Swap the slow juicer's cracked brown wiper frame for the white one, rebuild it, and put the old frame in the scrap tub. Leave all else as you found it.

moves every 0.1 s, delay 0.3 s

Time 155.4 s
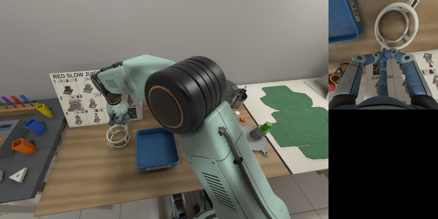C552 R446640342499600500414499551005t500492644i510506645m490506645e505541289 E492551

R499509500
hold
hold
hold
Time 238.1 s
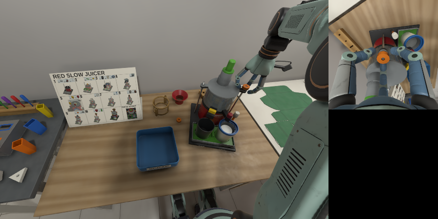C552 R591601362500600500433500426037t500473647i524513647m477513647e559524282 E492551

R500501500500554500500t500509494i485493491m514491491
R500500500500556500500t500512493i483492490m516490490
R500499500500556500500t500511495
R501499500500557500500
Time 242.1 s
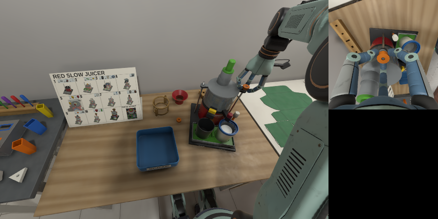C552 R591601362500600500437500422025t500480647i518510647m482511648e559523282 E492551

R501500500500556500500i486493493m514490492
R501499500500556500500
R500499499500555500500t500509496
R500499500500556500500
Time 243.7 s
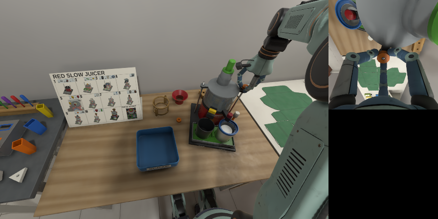C552 R590602362500600500537500593026t500479646i519510646m482511647e559523282 E492551

R500500500500445500500t500499501i502501501m498501501
R500500500500444499500t500498501i502502501m497501501
R500500500500444499500
R500500500500444500500t500498500
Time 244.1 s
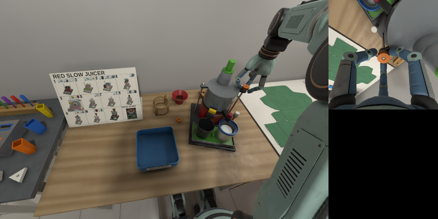C552 R591602362500600500462500592033t500476646i521511645m479513646e559523282 E492551

R500500500500444500500i501501500
R500500500500445500500t500499500
R500500500500444500500
R500500500500444500500
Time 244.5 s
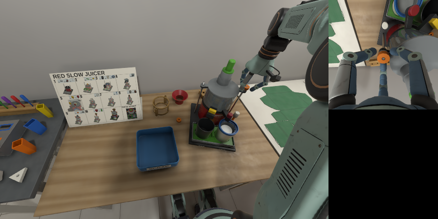C552 R591602362500600500406500533037t500474646i523513646m477514646e559523282 E492551

R500500500500444499500
R500500500500453499500t500509500i492496500m508495500
R500500500500474500500t500511500i490494500m510494500
Rt500512500i490494500m510494500
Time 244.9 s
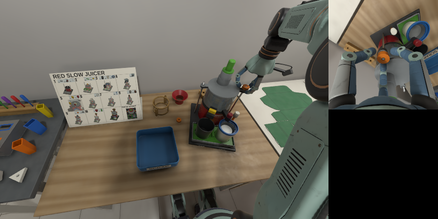C552 R591602362500600500412500453038t500473646i524514646m477514646e559523282 E492551

Rt500501499i499499499m502499499
R500501500500500500500t500505496i494496495m508495494
Rt500510494i488493492m514492491
Rt500512494i486492492m516491491
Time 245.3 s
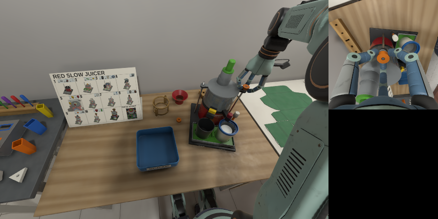C552 R591601362500600500441500419025t500480648i517510647m482511648e559523282 E492551

R500499500500509500500t500510495i489494494m513492493
R500499500500530500500t500507497i492496496m510494495
R500499500500548500500
R500499499500555500500i490496496m510492495
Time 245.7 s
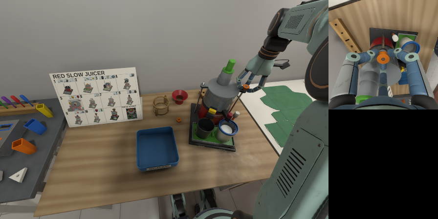C552 R591602362500600500441500419023t500480646i517509645m482510646e559524282 E492551

R500500500500555500500t500508497i488495495m511491494
R500500500500556500500t500510496i487495494m513490493
R500499500500556500500t500510495i486494493m513490492
R500499500500556500500
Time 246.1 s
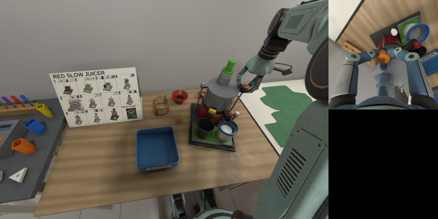C552 R591602362500600500406500467024t500481646i517509645m483511646e559523282 E492551

R500500500500556500500m513489492
R500499500500555501500
R501499500500555501500
R501499500500556500500
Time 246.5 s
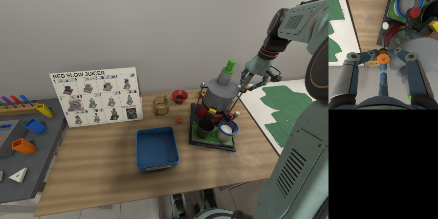C552 R591602362500600500413500549023t500481645i517509645m483511646e559523282 E492551

R501499500500556500500i486495494
R501499500500555500500
R501499500500547500500t500506497i491497496m508494496
R501499500500526500500t500501499i498499499m501499499
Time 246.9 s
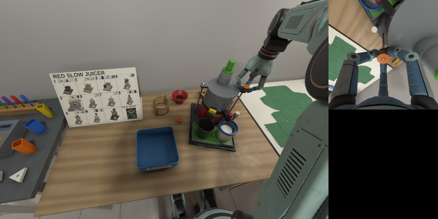C552 R590602362500600500478500598023t500481645i517509645m483510646e559523282 E492551

R501499500500500500500t500498500i501501500m498501500
R501500499500471500500t500497500i503502500m496502500
R501500499500452500500t500497500i503502500m496502500
R500500500500445500500
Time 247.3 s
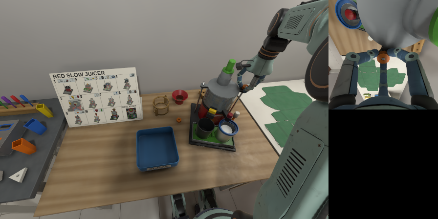C552 R590602362500600500540500591024t500480646i518509646m483511646e559523282 E492551

R500500500500444500500i502501500
R500500500500445499500
R500500500500444499500t500498500i501501500m499501500
R499500500500444500500t500498501i501502501m498501501
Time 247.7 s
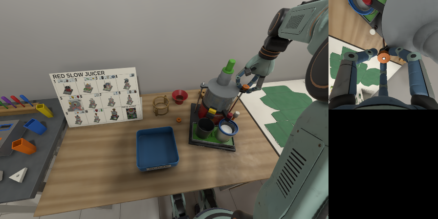C552 R591602362500600500482500598032t500476646i521511646m479513646e559523282 E492551

R500500500500443500500t500498501
R500500500500445500500t500498501
R500500500500445500500i501501500
R500500500500444500500
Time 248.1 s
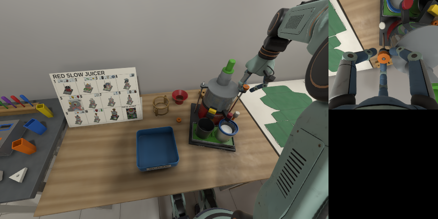C552 R591602362500600500415500552035t500474646i523512646m478513646e559523282 E492551

R500500500500444500500
R500500500500444500500
R500501500500453500500t500510500i492495500m508497500
R500501500501474499500t500512500i490494500m510495500
